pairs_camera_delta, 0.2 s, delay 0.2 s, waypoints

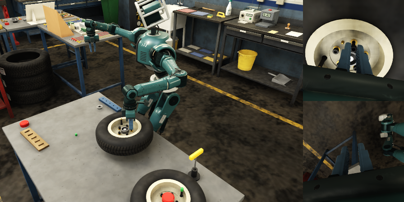R -468 -407 1939, -1 86 52, 94 -17 30, 20. L -108 134 1294, -1 85 53, 8 53 -85, 12. Base. Camera 922, 1 -85 -53

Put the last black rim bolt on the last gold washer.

R: position x=+0 y=+0 z=+0 | L: position x=+2 y=+1 z=+1 rotation rx=-0.3 ry=+0.1 rz=+0.2 grip=-12 | base forward=+0 left=+0 turn_left=+0.0
